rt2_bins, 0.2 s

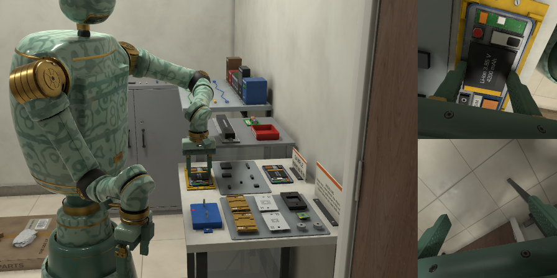R 373 -367 -9, -7 0 -100, 0 100 0, 110. L 373 156 20, 0 0 -100, -93 -38 0, 57. Base. Camera 808 -1204 604, -27 91 -31, 96 28 -1

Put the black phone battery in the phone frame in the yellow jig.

0 128 128 128 128 128 128 0 128 128 128 128 129 128 87 128 128 128
